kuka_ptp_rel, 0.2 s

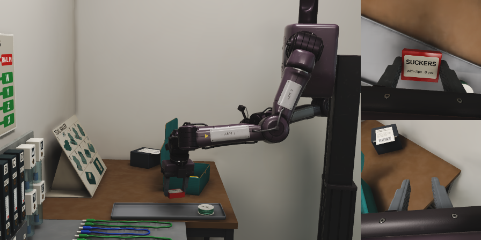R joints -32 15 -35 119 66 -21 2, 374 -242 179, 75 -44 -50, -50 -87 1, 34. L joints 15 17 7 69 -72 -65 3, 502 288 69, 11 -15 -98, -84 -54 -2, 59. Torso joints 939. Base. Camera 204 1823 589, 18 -97 -16, -98 -19 3

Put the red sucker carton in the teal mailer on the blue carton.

R: PTP_REL {A1 0.03, A2 0.00, A3 0.03, A4 -0.07, A5 -0.04, A6 -0.02, A7 0.06}
L: PTP_REL {A1 -1.40, A2 -6.60, A3 2.61, A4 7.10, A5 -2.89, A6 -8.52, A7 9.93}
L: GRIP(56.2)
